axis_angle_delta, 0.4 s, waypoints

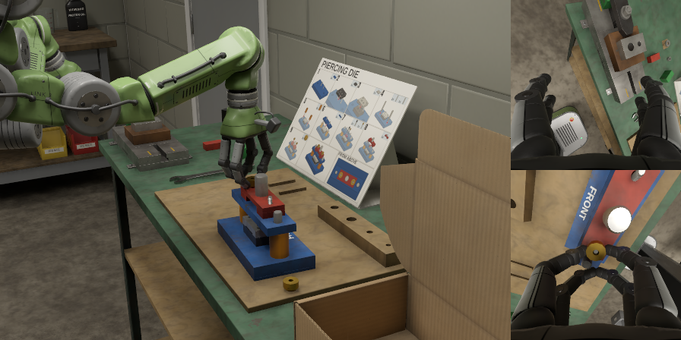R 485 -138 142, 0 0 -100, -91 -42 0, 21, tips 19 -18 146, 18 19 146, -18 5 142, -18 -5 142. L 287 521 166, 44 21 -87, 86 -38 34, 126, tips 18 74 147, 18 -74 147, -18 -74 147, -18 74 147. Base. Camera 14 -1324 616, 36 87 -34, 92 -40 -4

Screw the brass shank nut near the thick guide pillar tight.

right position: 0.4 0.2 0.1; rotation: -0.01 0.01 -1.00 13.0; gripper: 0.7; thumb: 0.0 2.0 -0.9; index: 0.0 -2.9 -1.3; middle: 0.0 -1.6 -0.8; ring: 0.0 1.6 -0.8
left position: -0.1 0.0 0.0
base: 0.0 0.0 0.0
